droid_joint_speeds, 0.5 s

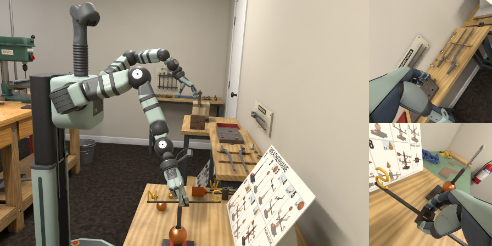R joints 114 -8 -24 97 10 3 92, 555 -403 87, 36 4 -93, 10 -100 0, 24, tips 12 21 104, 20 58 105, 5 58 105, -9 35 48. L joints 150 53 42 95 57 -17 -58, 540 333 345, -1 0 -100, -98 17 1, 81, tips 13 10 103, 18 -89 104, 3 -89 105, -11 -90 102. Torso joints 754. Base. Camera 551 -1338 582, -1 97 -23, 100 2 5

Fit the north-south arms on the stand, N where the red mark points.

[0.43, -0.10, 0.04, 0.02, 0.21, -0.80, 0.32, 0.88, 0.000, 0.000, 0.000, 0.000, 0.000, 0.000, 0.000, 0.000, 0.000, 0.000, 0.000, 0.000, 0.00, 0.00, 0.00, 0.00, 0.00, 0.00, 0.00, 0.00, 0.000, 0.000, 0.000, 0.000, 0.000, 0.000, 0.000, 0.000, 0.000, 0.000, 0.000, 0.000, 0.000, 0.000, 0.000, 0.000]
